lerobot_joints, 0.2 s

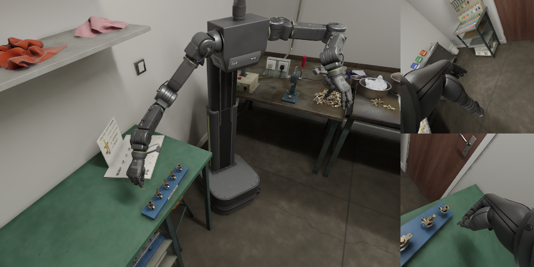R joints -8 43 32 69 39 -46 4, 383 -687 127, 9 -5 -100, 76 -65 10, 0, tips 12 33 105, 13 48 107, 5 37 57, -8 35 51, -18 34 45. L joints 80 61 -87 118 50 -69 64, 523 220 316, 0 0 -100, -100 0 0, 81, tips 13 10 103, 18 -89 104, 3 -90 105, -11 -90 102, -24 -88 86. Torso joints 928. Base. Camera 1047 -675 880, -71 30 -64, 44 90 -6
{"right_j1.pos": -7.7, "right_j2.pos": 43.5, "right_j3.pos": 32.1, "right_j4.pos": 68.7, "right_j5.pos": 38.9, "right_j6.pos": -45.7, "right_j7.pos": 3.9, "right_grip.pos": 0, "right_thumb_x.pos": 12.2, "right_thumb_y.pos": 32.8, "right_thumb_z.pos": 105.3, "right_index_x.pos": 13.2, "right_index_y.pos": 48.0, "right_index_z.pos": 106.6, "right_middle_x.pos": 5.4, "right_middle_y.pos": 37.2, "right_middle_z.pos": 56.8, "right_ring_x.pos": -8.3, "right_ring_y.pos": 35.0, "right_ring_z.pos": 50.5, "right_little_x.pos": -18.0, "right_little_y.pos": 33.7, "right_little_z.pos": 45.4, "left_j1.pos": 80.1, "left_j2.pos": 60.6, "left_j3.pos": -86.8, "left_j4.pos": 118.0, "left_j5.pos": 50.3, "left_j6.pos": -69.0, "left_j7.pos": 64.4, "left_grip.pos": 100, "left_thumb_x.pos": 12.6, "left_thumb_y.pos": 10.3, "left_thumb_z.pos": 103.3, "left_index_x.pos": 17.7, "left_index_y.pos": -89.0, "left_index_z.pos": 104.3, "left_middle_x.pos": 3.3, "left_middle_y.pos": -89.5, "left_middle_z.pos": 105.3, "left_ring_x.pos": -10.5, "left_ring_y.pos": -90.1, "left_ring_z.pos": 102.1, "left_little_x.pos": -23.7, "left_little_y.pos": -87.9, "left_little_z.pos": 85.7, "t1.pos": 928.3, "forward.pos": 0.0, "left.pos": 0.0, "turn_left.pos": 0.0}

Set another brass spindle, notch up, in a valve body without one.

{"right_j1.pos": 1.2, "right_j2.pos": 40.1, "right_j3.pos": 26.5, "right_j4.pos": 62.6, "right_j5.pos": 33.0, "right_j6.pos": -35.7, "right_j7.pos": 4.4, "right_grip.pos": 0, "right_thumb_x.pos": 13.4, "right_thumb_y.pos": 41.1, "right_thumb_z.pos": 102.9, "right_index_x.pos": 14.3, "right_index_y.pos": 39.9, "right_index_z.pos": 103.4, "right_middle_x.pos": 5.4, "right_middle_y.pos": 37.3, "right_middle_z.pos": 56.9, "right_ring_x.pos": -8.4, "right_ring_y.pos": 34.5, "right_ring_z.pos": 51.0, "right_little_x.pos": -17.7, "right_little_y.pos": 33.8, "right_little_z.pos": 45.4, "left_j1.pos": 80.1, "left_j2.pos": 60.6, "left_j3.pos": -86.8, "left_j4.pos": 118.0, "left_j5.pos": 50.3, "left_j6.pos": -69.0, "left_j7.pos": 64.4, "left_grip.pos": 100, "left_thumb_x.pos": 12.6, "left_thumb_y.pos": 10.3, "left_thumb_z.pos": 103.3, "left_index_x.pos": 17.7, "left_index_y.pos": -89.0, "left_index_z.pos": 104.3, "left_middle_x.pos": 3.3, "left_middle_y.pos": -89.5, "left_middle_z.pos": 105.3, "left_ring_x.pos": -10.5, "left_ring_y.pos": -90.1, "left_ring_z.pos": 102.1, "left_little_x.pos": -23.7, "left_little_y.pos": -87.9, "left_little_z.pos": 85.7, "t1.pos": 928.3, "forward.pos": 0.1, "left.pos": 0.1, "turn_left.pos": 0.0}
